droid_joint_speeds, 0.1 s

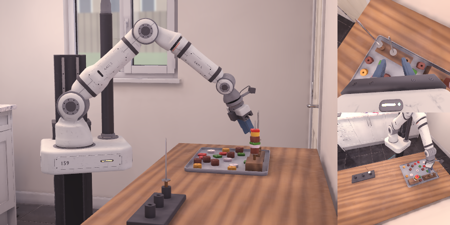R joints -77 40 89 23 25 142, 181 690 115, -6 49 -87, 99 12 0, 44. Torso joints 510. Base. Camera 1973 -103 432, -96 25 -12, 25 97 0

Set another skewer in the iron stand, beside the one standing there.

[0.00, 0.02, -0.01, 0.01, -0.01, -0.02, 0.60, 0.000, 0.000, 0.000, 0.00]
